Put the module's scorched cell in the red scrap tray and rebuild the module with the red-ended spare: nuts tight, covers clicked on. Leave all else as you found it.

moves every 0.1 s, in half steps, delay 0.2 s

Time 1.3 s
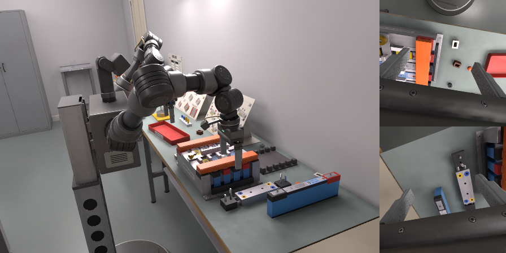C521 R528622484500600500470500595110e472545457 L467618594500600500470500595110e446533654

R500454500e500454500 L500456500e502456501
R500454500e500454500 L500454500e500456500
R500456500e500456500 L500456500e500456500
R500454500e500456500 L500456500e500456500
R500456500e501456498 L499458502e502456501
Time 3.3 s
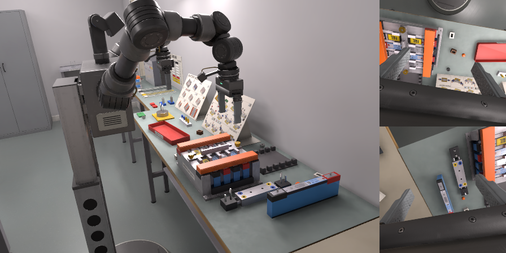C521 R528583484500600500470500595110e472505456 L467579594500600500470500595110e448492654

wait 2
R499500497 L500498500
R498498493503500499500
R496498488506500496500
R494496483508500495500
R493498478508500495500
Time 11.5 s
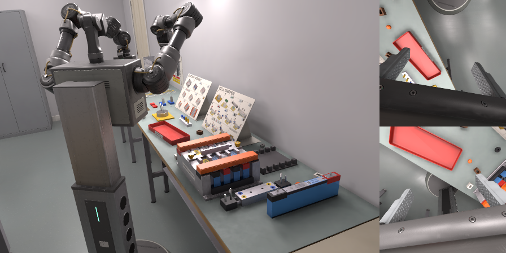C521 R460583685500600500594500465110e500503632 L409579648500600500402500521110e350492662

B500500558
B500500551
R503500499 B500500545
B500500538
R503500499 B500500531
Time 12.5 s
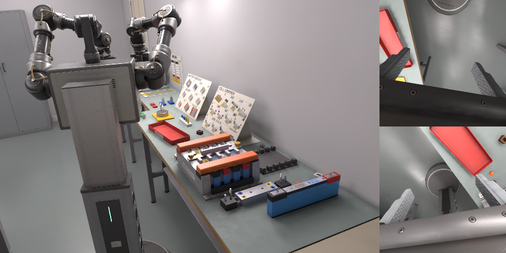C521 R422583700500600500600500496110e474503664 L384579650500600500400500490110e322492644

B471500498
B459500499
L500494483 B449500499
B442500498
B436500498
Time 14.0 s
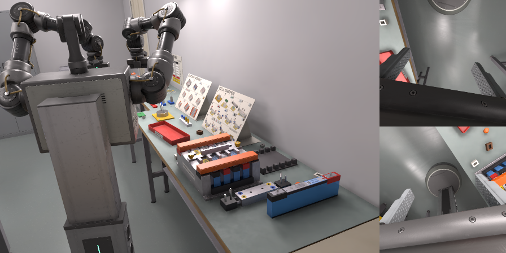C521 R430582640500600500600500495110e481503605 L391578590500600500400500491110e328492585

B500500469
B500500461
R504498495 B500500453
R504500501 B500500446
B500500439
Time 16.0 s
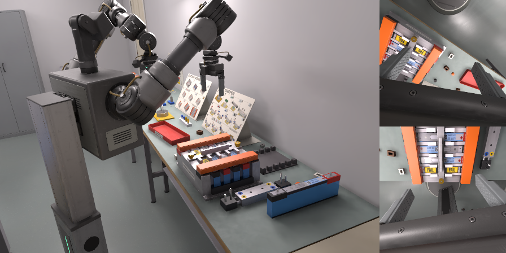C521 R519583564500600500557500418110e522503502 L456578565500600500432500574110e413492611

B500500450
B500500457
R499500504 B500500464
R499500504 B500500473
B500500482
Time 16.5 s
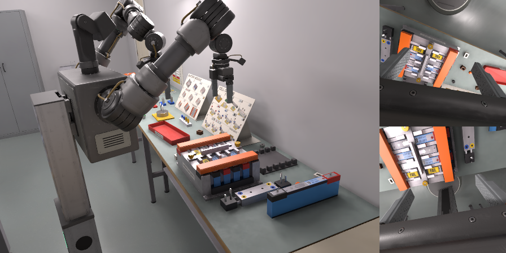C521 R527583538500600500539500408110e517503477 L465578552500600500449500586110e433492606

L499500504 B500500491
R499500504
hold
hold
hold
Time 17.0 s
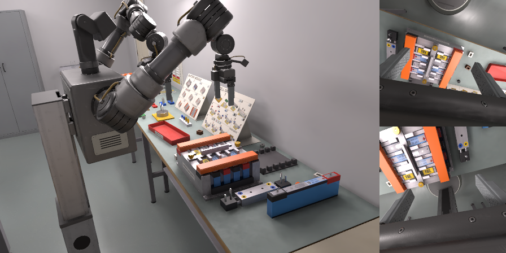C521 R528583531500600500533500406110e514504470 L468578548500600500454500589110e438492604

hold
R505518510500498500500 L505500504500488500500
R510540525500496500460 L511500515500472500460
R512572530500494500460 L525500531500448500460
R511598528500494500460 L536500546500424500460
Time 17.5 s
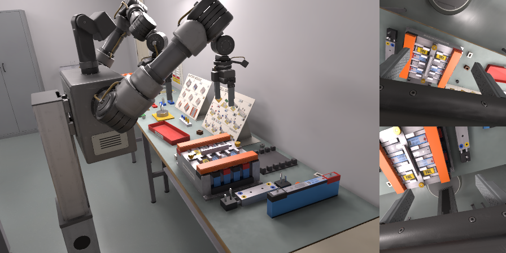C521 R529585532500600500534500406110e515504471 L468578548500600500449500586110e438492604

R509616516500496500465 L548500555500402500466
R504620506 L551500558500392500500
R500618500e535566516 L552500559500386500500
R499614497e530564516 L552504561502384501500
R498590499 L551516562502384501500e509516516
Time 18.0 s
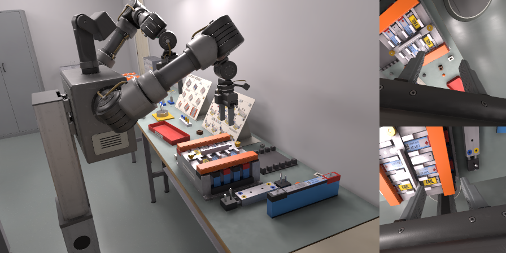C521 R531611537500600499537500407062e524518479 L478578561500600500404500528062e440496610

R498566499 L550536564503384499500e511520517
R497534501 L553568563501384498500e528544528
R498512499 L554596561501384498500e546572537
L554614561501384498500e553590542
R502500501 L551620562501386498500e550596538
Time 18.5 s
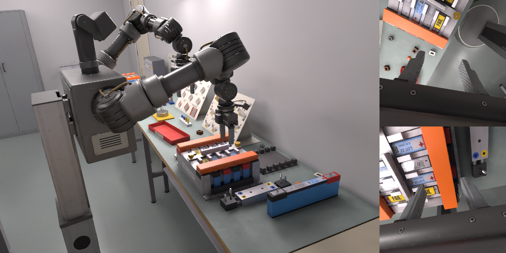C521 R530628537500600500537500407062e529530482 L491588576499600500425499434062e444503616

L551624562501386498500
L549620557501392498500
L540610547501408498500
L531592536501430498500
L518560520501458498500
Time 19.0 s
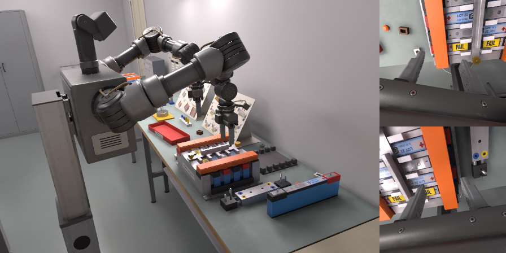C521 R531628537500600500537500407062e529530482 L504617591499600500511500401062e456527625

L510528508501480498500
L502508501
hold
hold
hold
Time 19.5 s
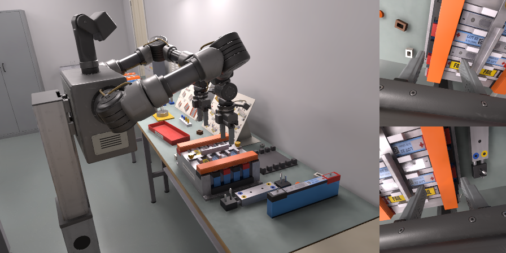C521 R531628537500600500537500407062e529530482 L507628595500600500537500407062e459538627

hold
B504500500
B514500500
L502500501 B523500500
L509504504499500502500 B524500501
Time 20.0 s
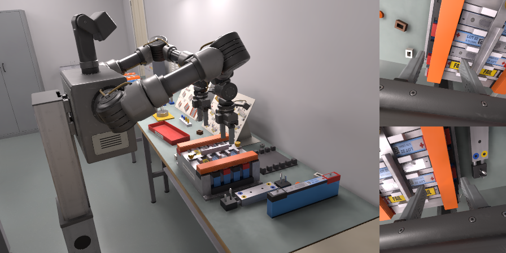C521 R531628537500600500537500407062e529530482 L508628595501600500537500407062e459538627

B515500501
hold
hold
hold
hold
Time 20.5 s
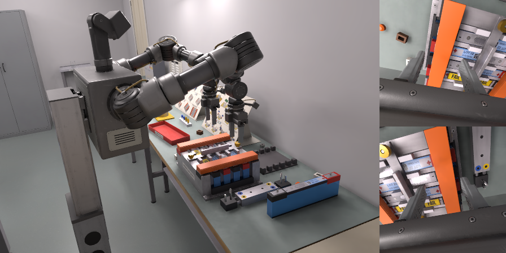C521 R541629542499600499537500407062e537530486 L518629600499600500537500407062e467538631

hold
hold
hold
hold
hold
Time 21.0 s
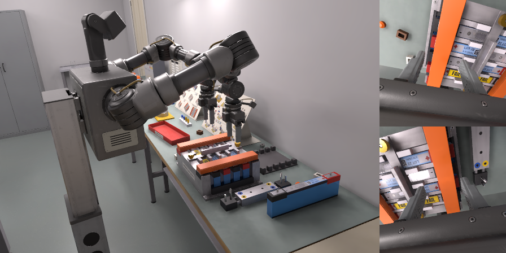C521 R539628541500600500537500407062e537530486 L516628599500600500537500407062e467538631

hold
R488504493 L488504493
R478516490 L478516490
R464544482 L464544482
R457570479 L457570477
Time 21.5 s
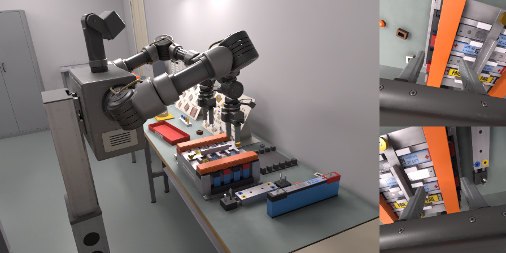C521 R537629540500600500537500407062e537530486 L514628598500600500537500407062e467538631

R466596483 L466596483
R484604492 L485604494
R497588497e510558519 L498588499
R502560501e506540513 L501562503
R500530500e502518507 L500532500
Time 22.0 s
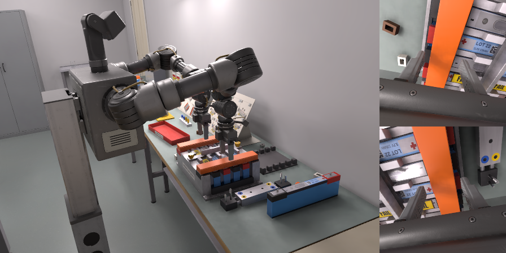C521 R530649537500600500537500407062e541543487 L507649595500600500537500407062e468551634

R496514499e501510503 L496512499
R496502499501500498500e500502500
hold
L502502501
R502500501500500500468 L502502501500500500469
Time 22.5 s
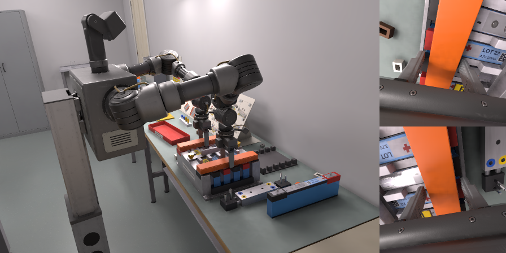C521 R530655537500600500537500407062e541549489 L507655595500600500537500407062e469557633

hold
L498498499
hold
hold
hold
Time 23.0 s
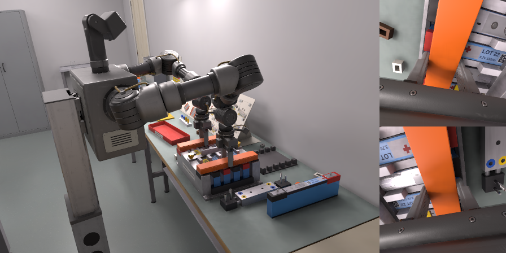C521 R530655537500600500537500407046e541549489 L507655595500600500537500407045e469557633

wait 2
R500488500 L498486499
R498472499 L498470499
R498442499 L498442499e493454502
R499426497 L497428501500502500500e488440504
R503436486 L499434513500512500500e484446509
R510460469 L499460530500526500500
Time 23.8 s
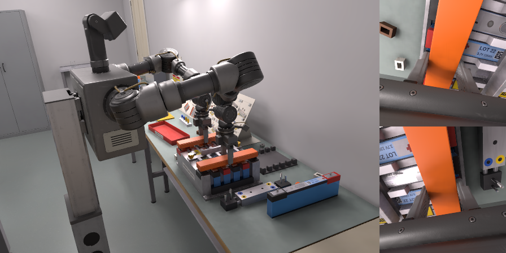C521 R530650537500600500537500407046e541545488 L507650595500600500537500407045e469553634

R520482441 L502482561500548500500
R532494418 L504494589500572500500
R538500390 L502498617500592500500
R544500375e505518365 L501500631500604500500
R545498365e496524355 L499500641500612500500
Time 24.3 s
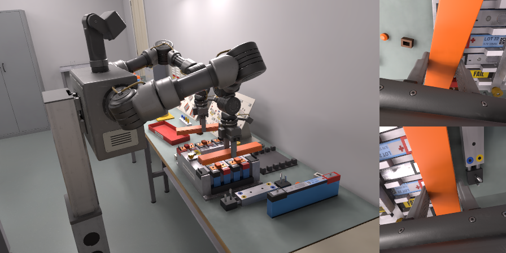C521 R534640526500600500537500407046e541538475 L507640606500600500506500400045e463544639

R543500366e487534356 L501504636501612498500
R545500365e475530360 L502526627503604499500e476518529
R547502368 L501554608503588499500e489560530
R548508369 L500588579502564501500e496598528
R546520370 L500608551500542500500e502604518
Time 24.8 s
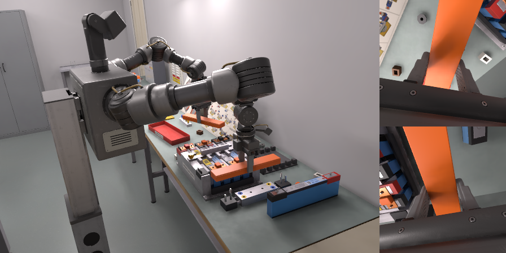C521 R545640494500600501537501407046e539544440 L508642639500600500425500434045e454542648

R543550377 L498620523500520500500
R540582385e469570430 L500620506
R531606409e481582454 L501608496
R521616433e490586475 L502594494
R513618466 L501564496
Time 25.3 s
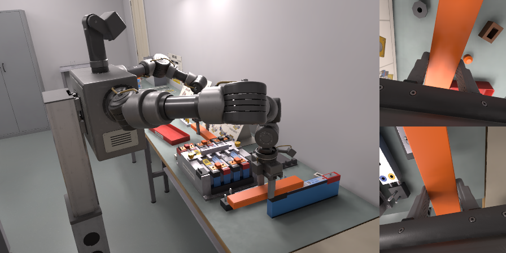C521 R555647466500600500537500407046e529553415 L508665651500600500407500463045e455565651

R504612489 L498536499
R499590502 L498514499
R498566506
R500536506
R500518504
